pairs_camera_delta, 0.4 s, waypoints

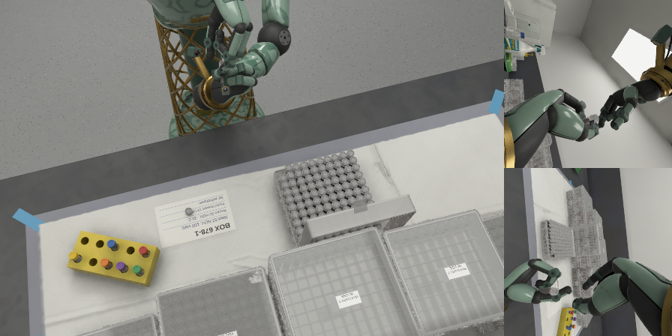R -49 -157 625, -34 70 63, 64 66 -38, 10, tips 13 23 105, 13 56 106, 5 36 62. L -42 -142 655, -26 9 -96, -96 4 27, 0, tips 15 -36 102, 15 -35 56, 5 -34 51. Camera 705, -2 -44 -90

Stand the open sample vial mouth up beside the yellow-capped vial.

R: position x=+14 y=-21 z=+29 rotation rx=-0.8 ry=-4.3 rz=-0.1 thumb thumb_x=+0 thumb_y=+0 thumb_z=+0 index index_x=+0 index_y=+0 index_z=+0 middle middle_x=+0 middle_y=+0 middle_z=-1 | L: position x=+0 y=+0 z=+0 rotation rx=+0.1 ry=+0.1 rz=+0.0 thumb thumb_x=+0 thumb_y=-21 thumb_z=-9 index index_x=-1 index_y=+5 index_z=-2 middle middle_x=+1 middle_y=+4 middle_z=-1
